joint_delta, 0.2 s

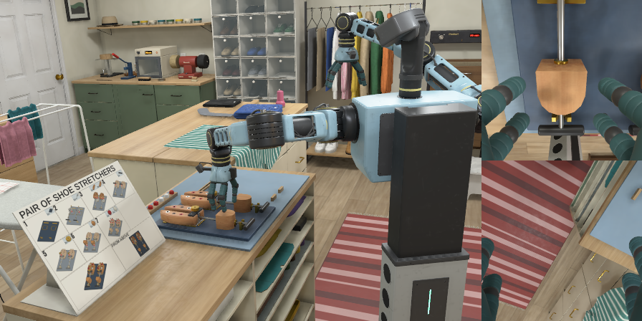R joints 127 -17 -109 27 133 -109 -45, 463 58 1296, 1 1 -100, 0 100 1, 112, tips 19 -66 131, 19 66 131, -19 66 131, -19 -66 131. L joints 75 137 -93 121 -87 74 -45, 141 555 988, 0 -1 -100, 88 -48 0, 61, tips 19 39 131, 19 -39 131, -19 -38 131, -19 38 131. Torso joints 756. Base. Camera -1326 604 1605, 95 -7 -31, -9 -99 -5

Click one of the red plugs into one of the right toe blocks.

R483458491423492477473500i500500500m500500500r500500500 L500489497488501500498500t500500500i500500500r500501500 B508510500
